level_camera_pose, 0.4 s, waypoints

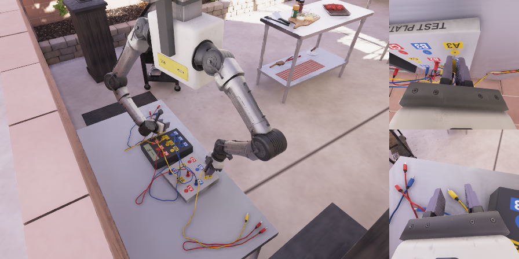R -211 1109 1240, 49 45 74, 83 0 -55, 44. L 52 1090 840, -43 89 -17, 36 0 -93, 11. Base. Camera 1163, -1 68 73, 100 2 0
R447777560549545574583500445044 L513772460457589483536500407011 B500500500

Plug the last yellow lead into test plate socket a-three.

L513773460458589483536500407000
